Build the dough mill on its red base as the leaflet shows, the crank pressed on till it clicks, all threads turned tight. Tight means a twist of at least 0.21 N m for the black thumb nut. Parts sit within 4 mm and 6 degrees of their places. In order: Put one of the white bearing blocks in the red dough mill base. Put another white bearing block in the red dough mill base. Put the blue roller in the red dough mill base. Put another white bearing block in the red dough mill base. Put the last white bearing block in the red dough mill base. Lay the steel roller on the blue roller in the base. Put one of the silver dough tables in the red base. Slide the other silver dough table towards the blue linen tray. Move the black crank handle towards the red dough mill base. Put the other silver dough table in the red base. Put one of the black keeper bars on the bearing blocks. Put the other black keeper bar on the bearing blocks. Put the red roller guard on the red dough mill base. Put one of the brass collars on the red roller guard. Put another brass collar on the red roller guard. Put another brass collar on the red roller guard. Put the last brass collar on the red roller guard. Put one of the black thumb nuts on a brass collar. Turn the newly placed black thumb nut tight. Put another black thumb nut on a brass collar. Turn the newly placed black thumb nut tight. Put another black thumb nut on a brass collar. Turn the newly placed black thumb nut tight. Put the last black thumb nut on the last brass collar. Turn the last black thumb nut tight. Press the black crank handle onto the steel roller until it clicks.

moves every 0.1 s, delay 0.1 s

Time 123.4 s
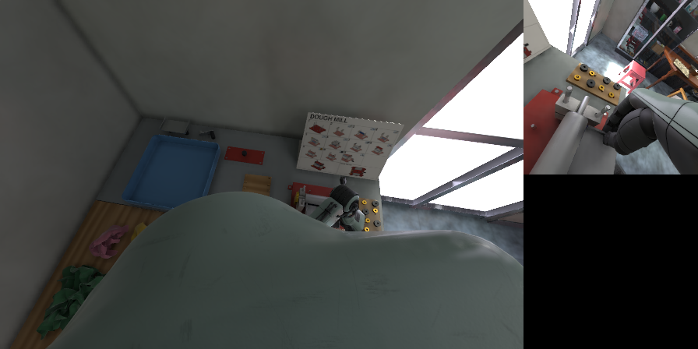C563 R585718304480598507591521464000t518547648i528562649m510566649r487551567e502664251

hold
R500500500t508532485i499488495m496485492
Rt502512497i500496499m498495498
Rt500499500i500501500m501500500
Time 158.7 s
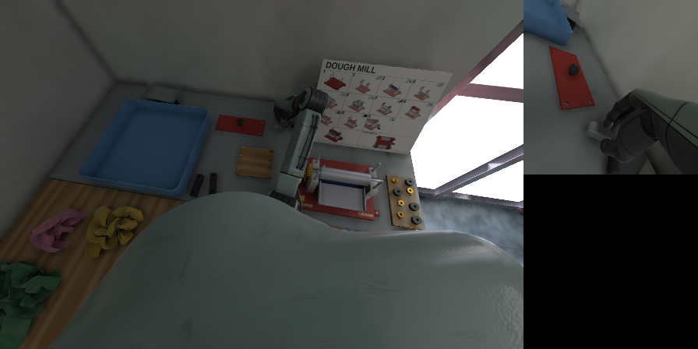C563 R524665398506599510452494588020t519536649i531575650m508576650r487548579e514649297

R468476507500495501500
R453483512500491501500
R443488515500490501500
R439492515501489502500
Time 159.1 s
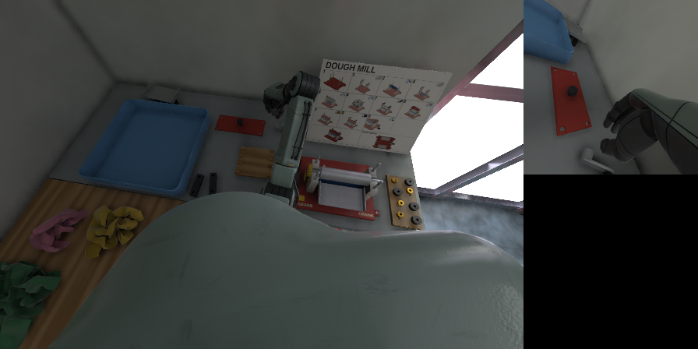C563 R505655403504599511443493582021t519536649i531576650m508576650r487548579e509645304

R438494515501489502500
R439495515501489501500
R439495515501489502500
R439496515501489502500
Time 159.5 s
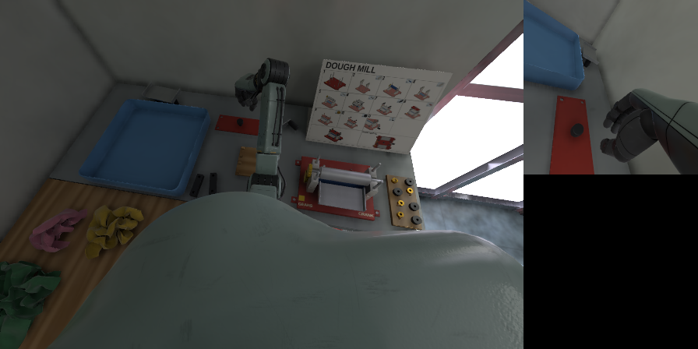C563 R480653410501599512431492572021t519536649i531576650m508576650r487548579e499641311

R439496516501489502500
R438495516501489502500
R438495516501489502500
R439496515501489502500
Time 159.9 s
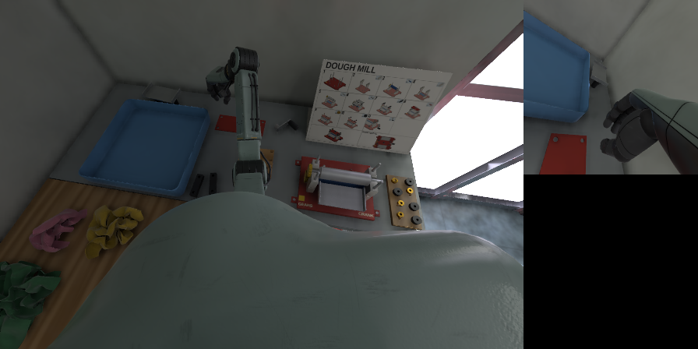C563 R449651417496599512419490557021t519536649i531576650m508576650r487548579e488632320

R440496515501490502500
R440496516501490502500
R445497514501490502500
R453499512501491502500
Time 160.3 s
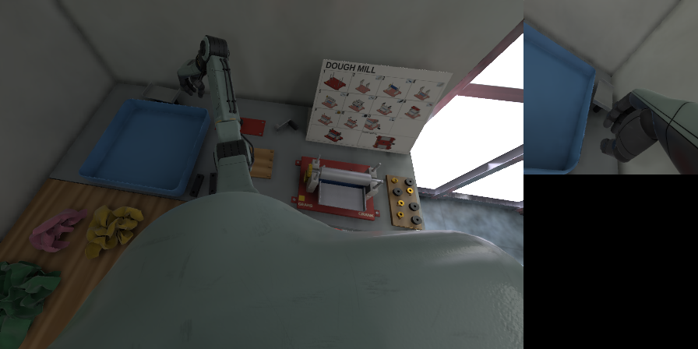C563 R426649423493599511412489546021t519536649i531576650m508576650r487548579e476619329

R460501511501493502500
R468504509501495502500
R477507507501496502500
R488506504
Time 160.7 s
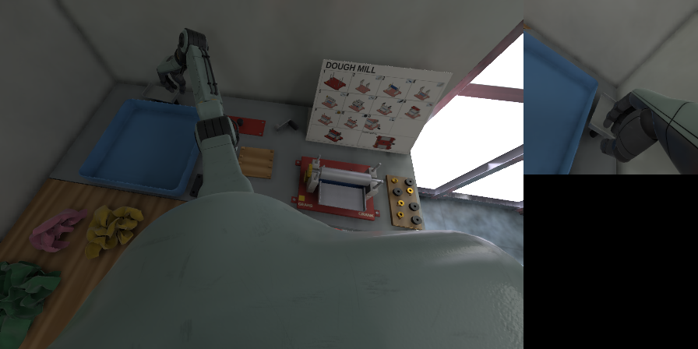C563 R409650427490599510408487536021t519536649i531576650m508576650r487548579e469606334

R497502503
hold
hold
hold
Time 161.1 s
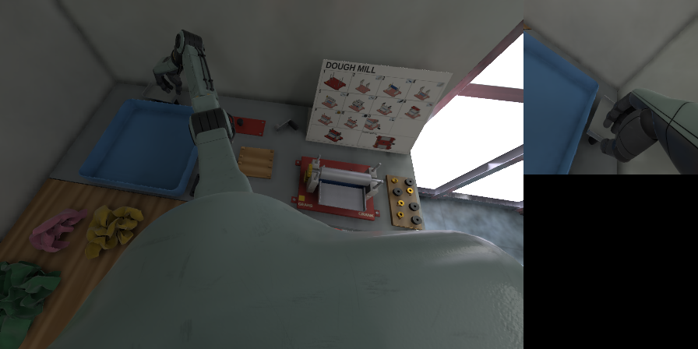C563 R407651428489599511407486535021t519536649i531576650m508576650r487548579e469605334

hold
hold
R501500500
hold
hold
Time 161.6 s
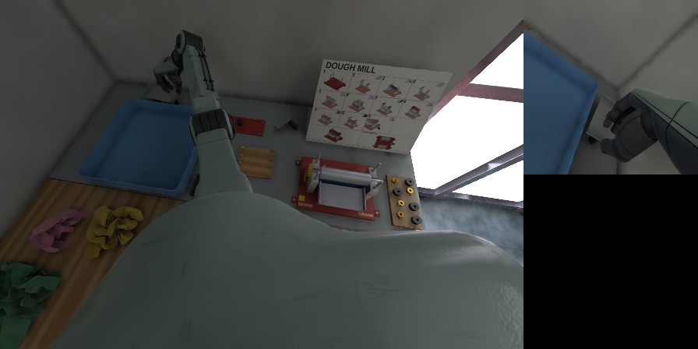C563 R407652428489599511407486535021t519536649i531576650m508576650r487548579e469605334

hold
R499504500500499499500
R497509501
R497515502
R498518501
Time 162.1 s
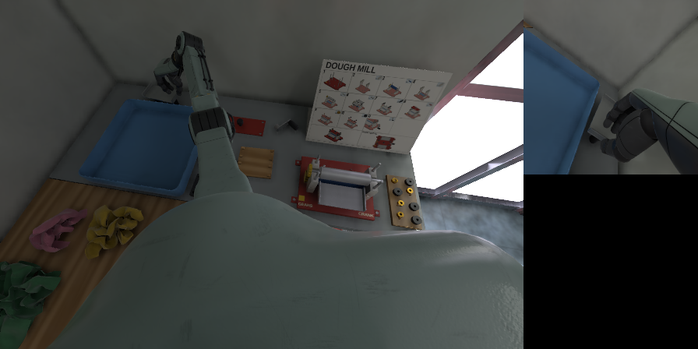C563 R406655429490599511407487534021t519536649i531576650m508576650r487548579e468603335

R499512500
R499504501500500500500
R500500500
hold
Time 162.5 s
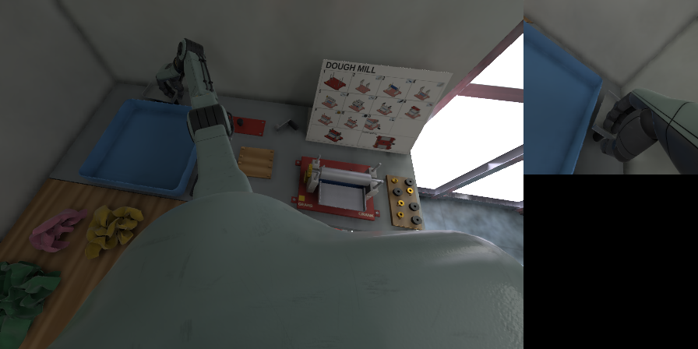C563 R406659429490599510407487534021t519536649i531576650m508576650r487548579e468602336

hold
Rt500502500i500498500m500497500
Rt500505500i500495500m500494500
hold
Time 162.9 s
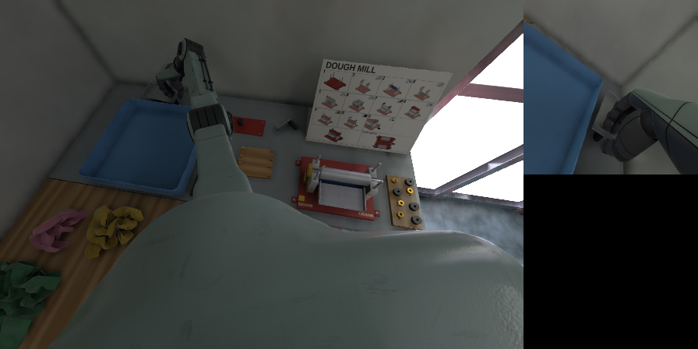C563 R406659429490599510407487534018t519537649i531575650m508575650r487548579e468602335

Rt500504500i500495500m500494499
Rt500504500i500495500m500494499
Rt500504500i500495500m500495500
Rt500504500i500495500m500501500
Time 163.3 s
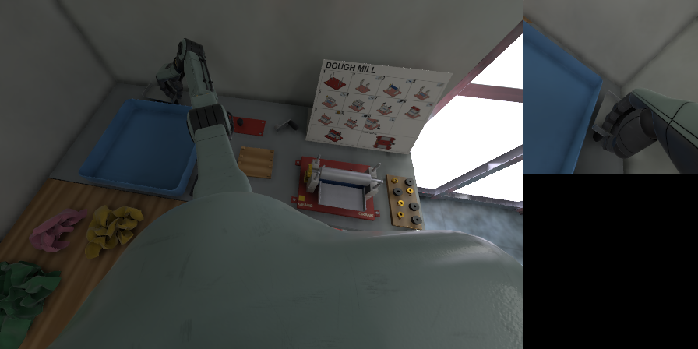C563 R406659429490599510407487534005t519544649i531568650m508567650r487548579e468602335

Rt500504500i500495500m500502500
Rt500501500i499498500m500499500
Rt501507497i499497498m500494498r500500499
Rt502514495i498494497m500491497r500500497
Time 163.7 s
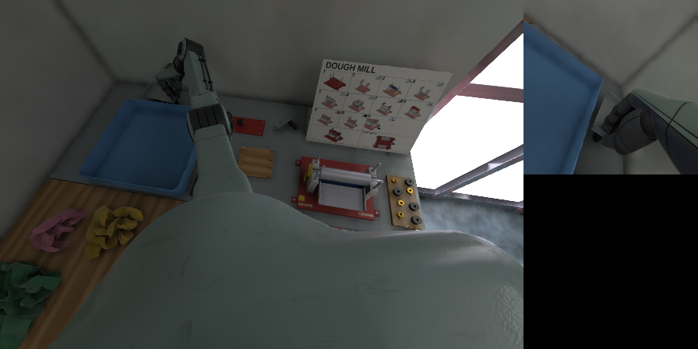C563 R406658429490599510407487534002t519545649i531565651m508567650r487548579e468602336

Rt502518493i498491496m499491496r500500496
Ri498492497
Ri498492497m499491496r500500497
R501500500r500500497
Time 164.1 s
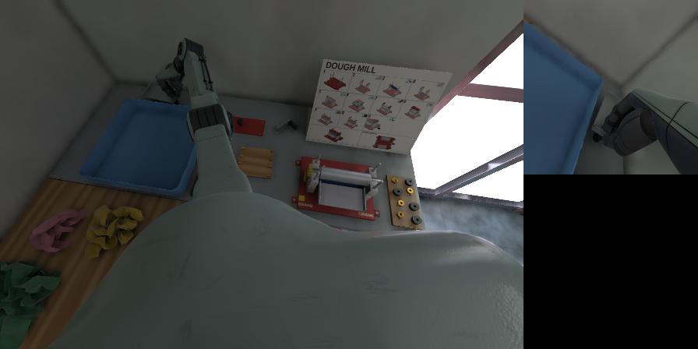C563 R406659429490599510407487534000t519547648i530564650m507566650r487548575e468602335

R509499501500498500500r500500497
R517499502500497500500r500501497
R522499502500496500500
R523499501500495500500r500501497
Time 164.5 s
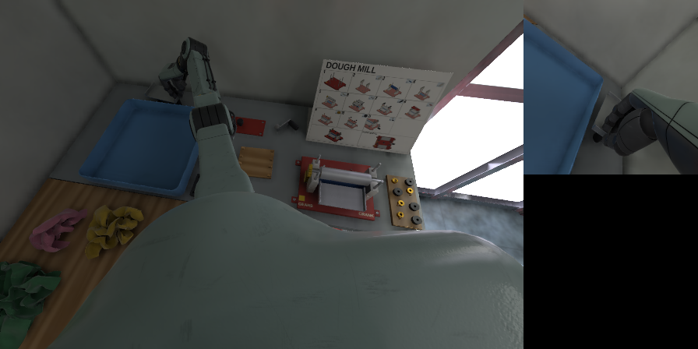C563 R412658429489599510406487530000t519547648i530564650m508565650r487549571e471602336

R523499501500495500500
R522499501500496501500
R521498501500496500500r500501498
R519499501500496500500
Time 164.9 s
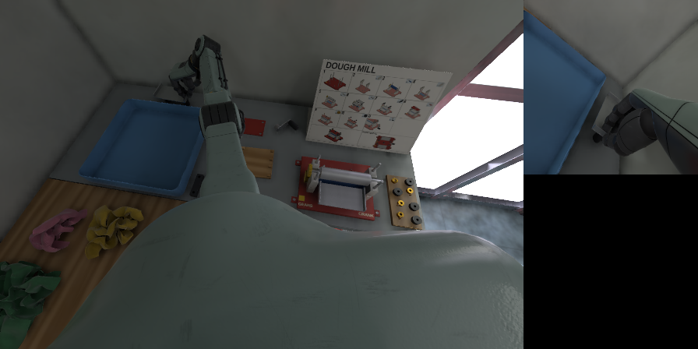C563 R421658430488599510404486524000t519547648i530564650m508565650r487550569e477602338

R511499501
hold
hold
hold
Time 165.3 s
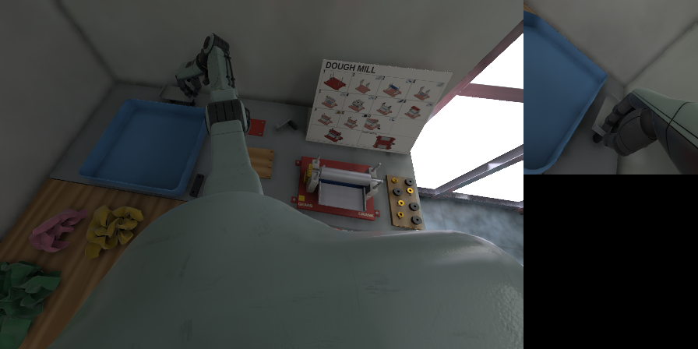C563 R425658430488599509403486522000t519547648i530564650m508565650r487551567e479601339

hold
R499499499
hold
hold
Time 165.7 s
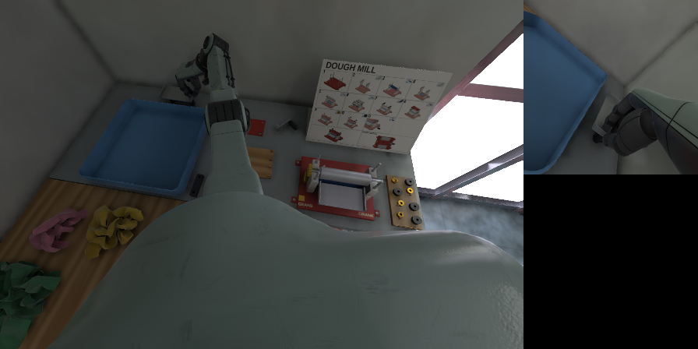C563 R425658430488599509403486522000t519547648i530564650m508565650r487551567e478601338

hold
R513499498
R527499495500499500500
R536500493
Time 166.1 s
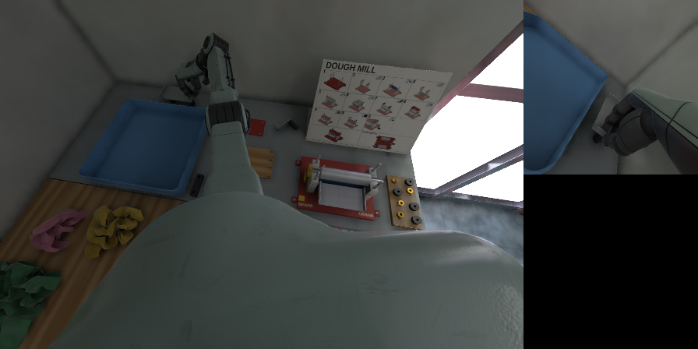C563 R429658429488599509403486522000t519547648i530565650m508565650r487551567e482606337

R539500492500498500500
R540500492
R540500492499499500500
R541500492499498500500
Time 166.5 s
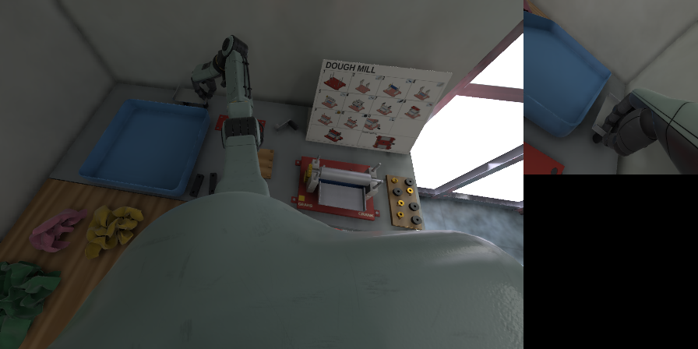C563 R445658426488599510403486520000t519547648i530565650m508565650r487551567e491614334

R541500493t501516494r500501500
R541500492499499500500
R540500492499499500500
R540500492499498500500
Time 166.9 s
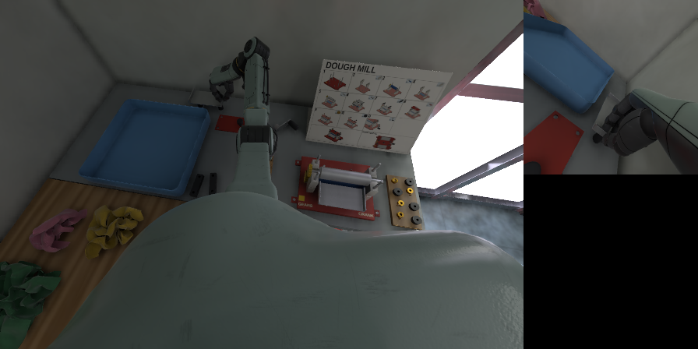C563 R463658422487599509403486518000t519547648i530565650m508565650r487551567e500618331

R540500492
R540500493500499500500
R538500493500498499500
R531500494
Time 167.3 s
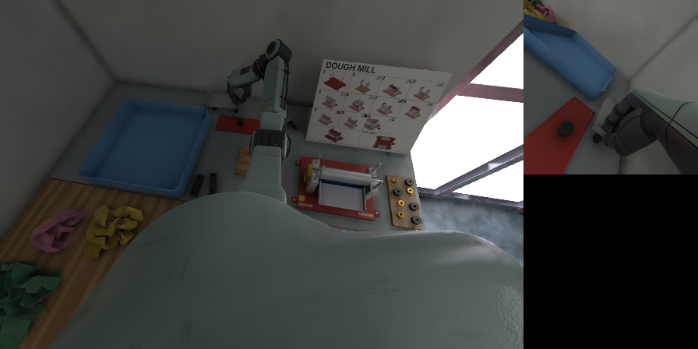C563 R481658419487599509402485515000t519547648i530565650m508565650r487551567e509619330

R522502496
R510502497
R503500499
hold
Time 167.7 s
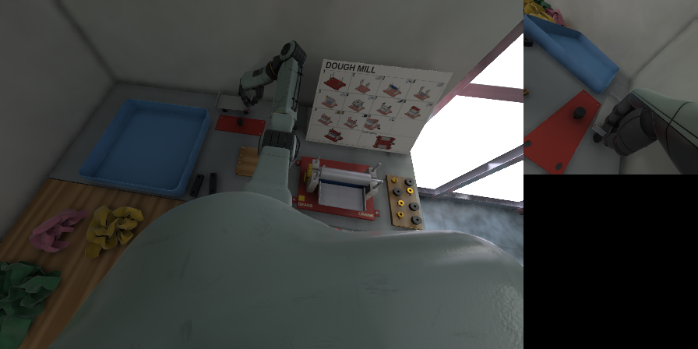C563 R489659417487599508402486514000t519547648i530565650m508565650r487551567e512619329

hold
R500500500t500512496i499494498m500493497
Rt500504499i500498499m500498499
Rt500499500i500501500m500501500
hold
Rt500499500i500501500m500501500
Ri500501500m500501500
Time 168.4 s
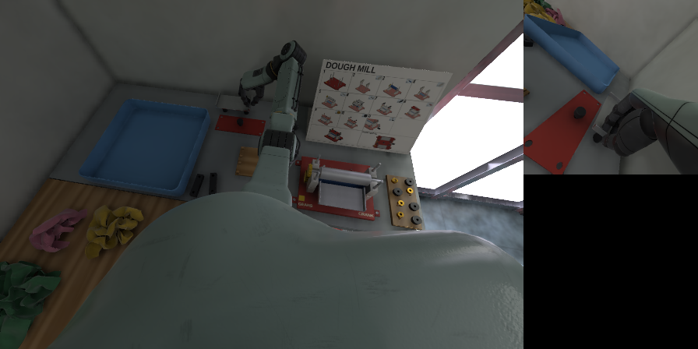C563 R489659417487599508402486515003t519545648i531566650m508567650r487551567e512619329

Rt500497500i500503500m500503500
Rt500492500i500509500m500507500r500499503
Ri500509500m500507500r500499506
Rt500496500i500505500r500499506
Rr500499507
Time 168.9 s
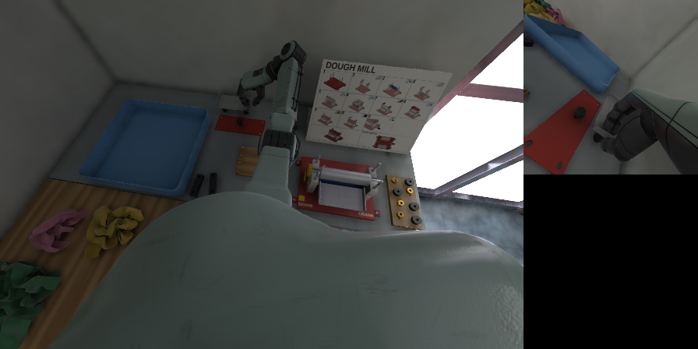C563 R489659417487599508402486515018t519537648i530575650m508574650r487550573e512619329

Rr500499506
Rr500499505
hold
Rr500499501
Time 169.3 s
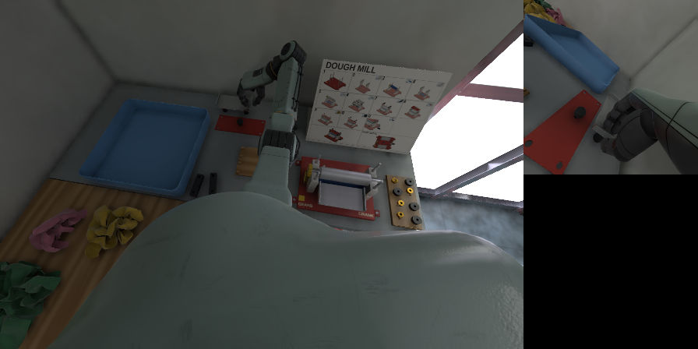C563 R489659417487599508402486515018t519537648i530575650m508575650r487549579e512619329

hold
R500498500
R500491500
R500483500
R500484500
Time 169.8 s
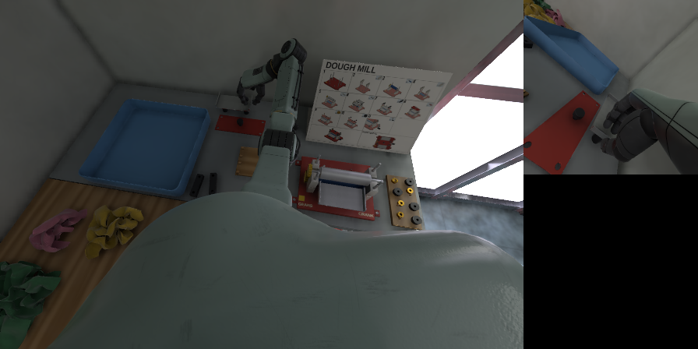C563 R489654417488599508402486515018t519537648i530575650m508575650r487548579e512618330

R500491500
R500503500
R500511500
R500510500
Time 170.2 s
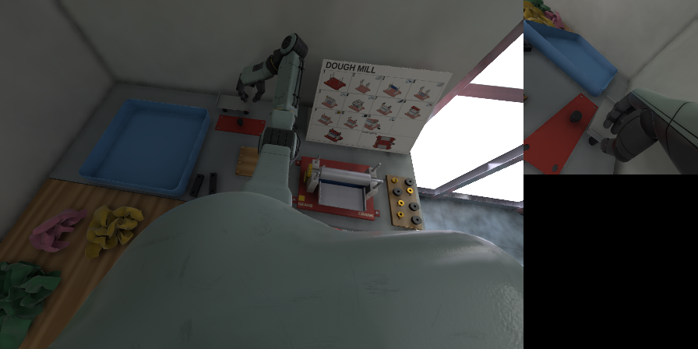C563 R489655417487599508402486514018t519537648i530575650m508575650r487548579e512618330

hold
hold
hold
R499498500
R499492500e500493500
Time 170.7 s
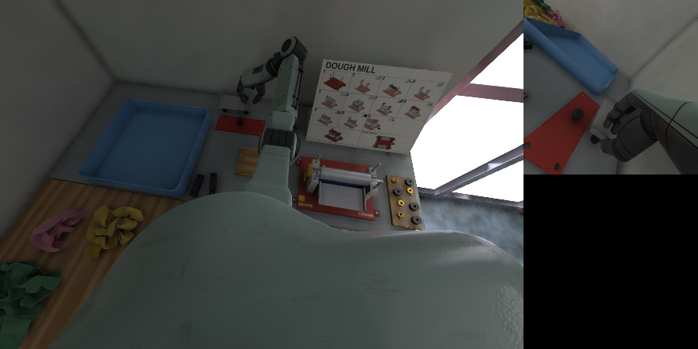C563 R489656417487599508402486515018t519537648i530575650m508575650r487548579e512618330

R500484500e500485500
R500478499e501480500
R500475499e501479500
R500476500e500479500
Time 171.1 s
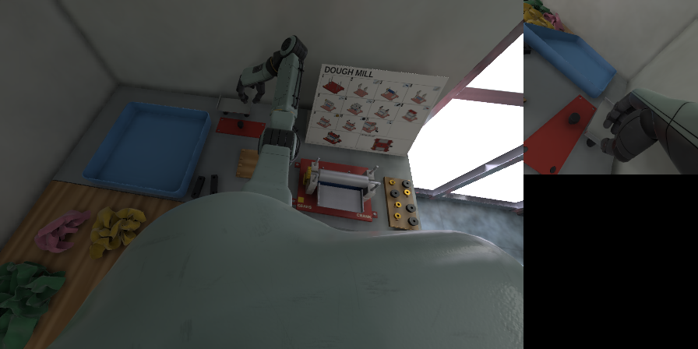C563 R489654417487599508402486515018t519537648i530575650m508575650r487548579e512617330

R500479501e500480500
R500482500e500481500
R500482500e500481500
R500482500e500481500
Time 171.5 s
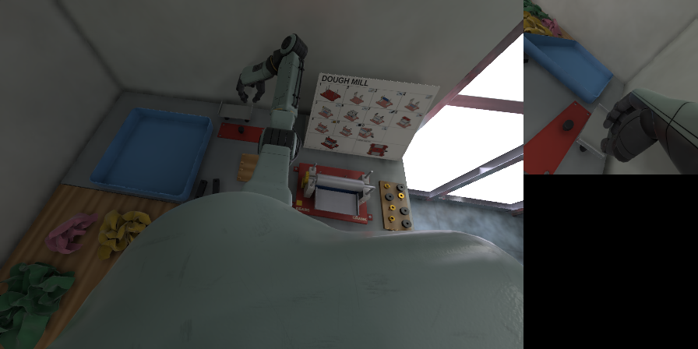C563 R489654417487599508402486515018t519537648i530575650m508575650r487548579e512618330

R500481500e500481500
R500484500e500482499
R500490500e500486499
Re500493499
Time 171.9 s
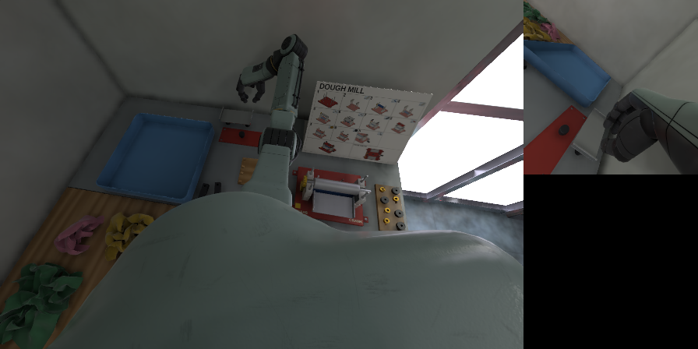C563 R489655417487599508402486515018t519537648i530575650m508575650r487548579e512618330

hold
hold
hold
hold
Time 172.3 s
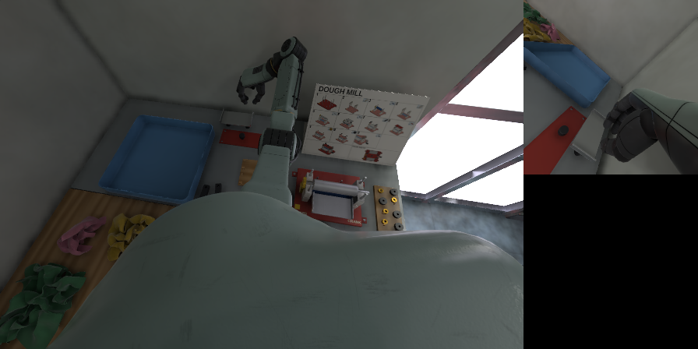C563 R489656417487599508402486515018t519537648i530575650m508575650r487548579e512618330

R500501499500508500500
R500503499499516499500
R499505499499523499500
R498505499499529498500
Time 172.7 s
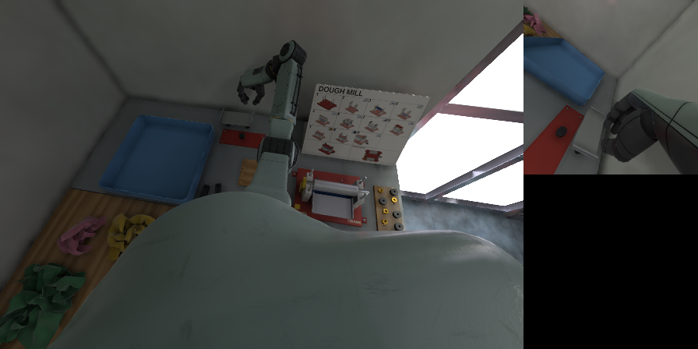C563 R489657417490599510407488536018t519537648i530575650m508575650r487548579e510626324

R499506499498534498500
R499506499498537498500
R499507499497538498500
R499507500497538498500
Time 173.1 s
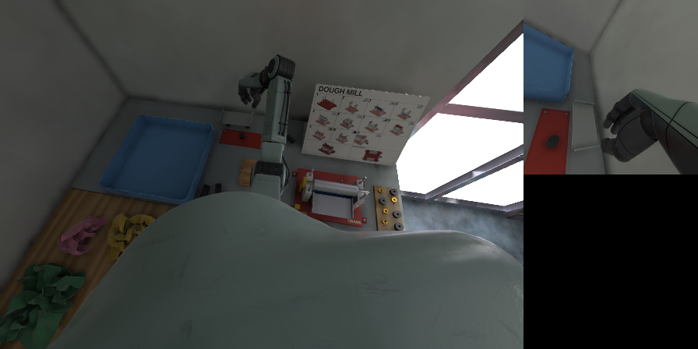C563 R489660417499600507446493584018t519537648i530575650m508575650r487548579e504639313

R499507500497538499500
R499507500497537499500
R499507500497536499500
R499507500497536499500
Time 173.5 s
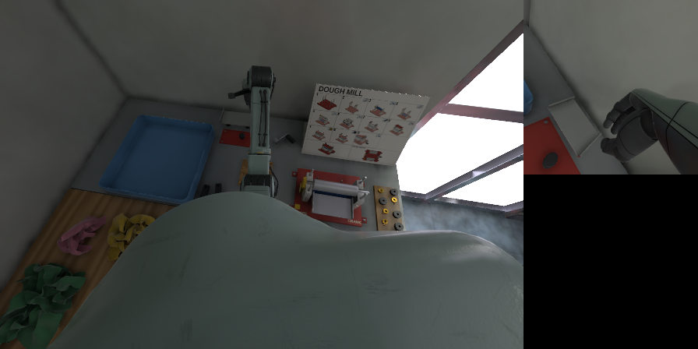C563 R489663416502600503493497600018t519537648i530575650m508575650r487548579e496644308

R500507500497537500500
R500507501497538500500
R500507501497538500500
R500507500497538501500
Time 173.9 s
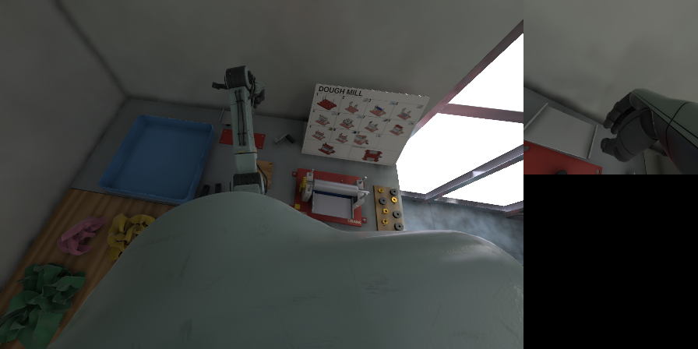C563 R490666416500600498548502588018t519537648i530575650m508575650r487548579e488641310

R500507500497539502500
R501507500497539502500
R501507499498538502500
R501508499498538502500
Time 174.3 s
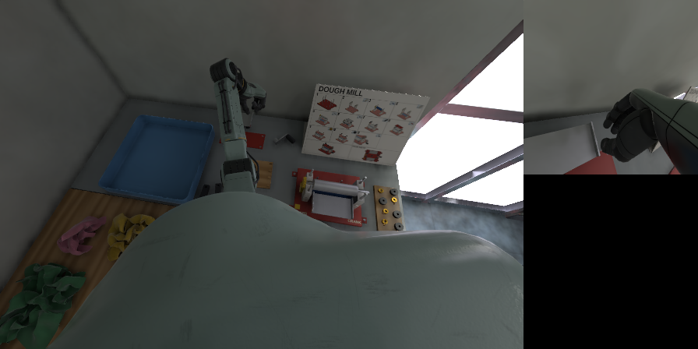C563 R490669416493600497589507545018t519537648i530575650m508575650r487548579e483633319

R500509499499537502500
R500509499500535502500
R501511499500528502500
R501512499499520502500
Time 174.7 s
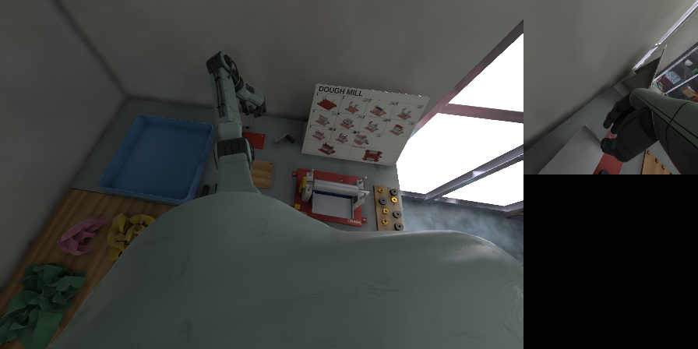C563 R490674416489599501599511495018t519537648i530575650m508575650r487548579e481621328

R500509499500511501500
R500503499500504500500
hold
R500499500
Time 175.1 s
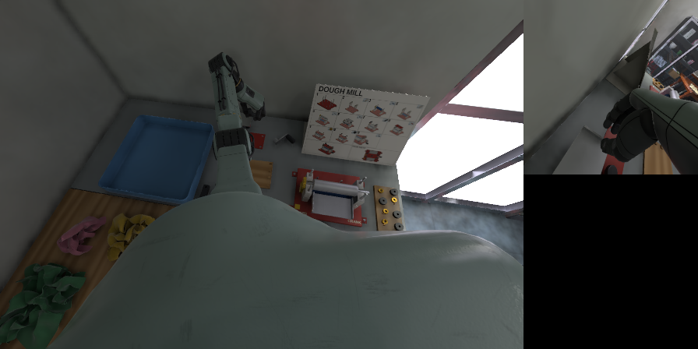C563 R490676416489599502598511485018t519537648i530575650m508575650r487548579e481618330

hold
R499506501
R498515501
R498517501
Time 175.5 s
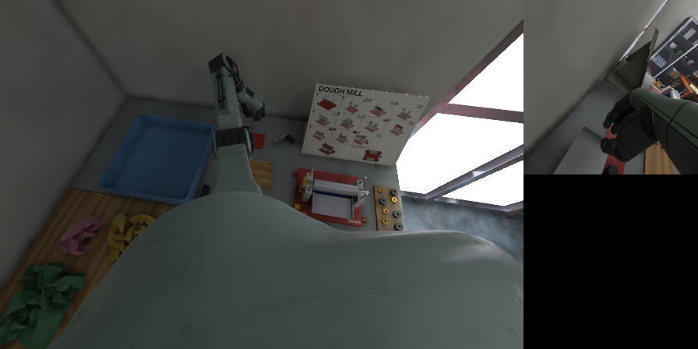C563 R489679416489599501598511485018t519537648i530575650m508575650r487548579e480617331

R498515500
R499510500
hold
hold
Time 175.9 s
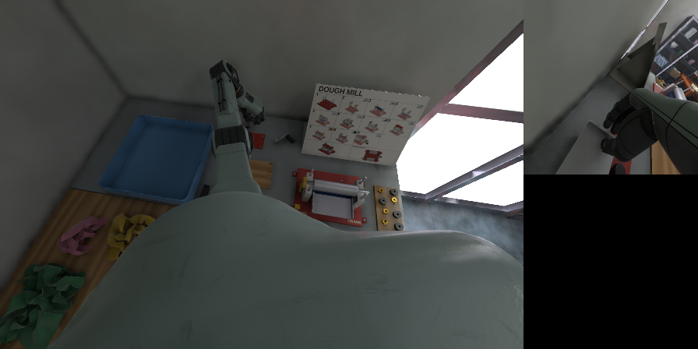C563 R489684416489599502598512485018t519537648i530575650m508575650r487548579e480616331

Rt501499500m500499500
Rt501503500i500497500m500496500
Rt501504500i500496500m500495500
Ri500496500m500495500
Rt500504500i500495500m500495500
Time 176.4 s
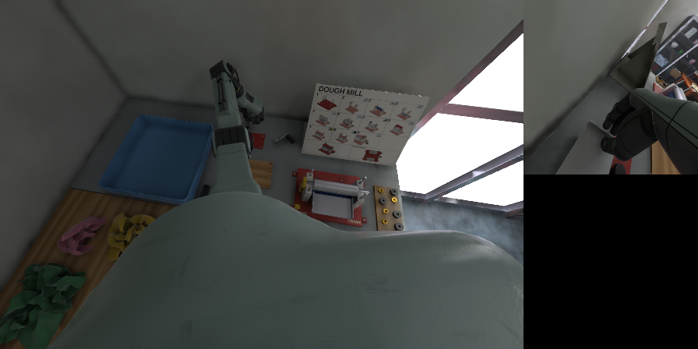C563 R489684416489599502598512485011t519540648i530571650m508569650r487548579e480617331

Rt500504500i500495500m500495500
Rt500504500i500495500m500495500
Rt500505500i500495500m500499499
Rt500505500i500495500m500500499
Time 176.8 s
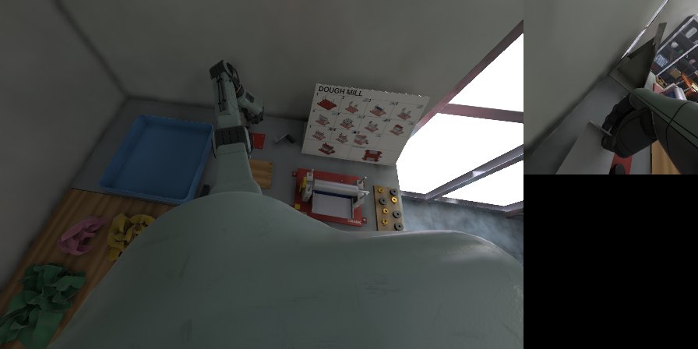C563 R489683416489599502598512485004t519543649i531566650m508566651r487548579e480617331

Rt500506500i500500499
Rt500506500i500501499
Rt501510497i499493498m500495498
Rt503525489i497484495m499488494r500500497
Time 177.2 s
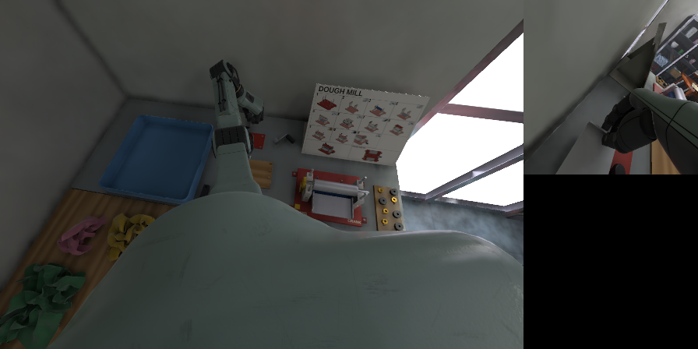C563 R489683416488599502598512485000t519547649i531565650m508566650r487548579e480617331

Rt505538480i495477490m498481489r500500496
Rt506540478i494477489m498481489
R499496500t506540479i496477489m497482490r500500497
R499487500500499500500r500500497
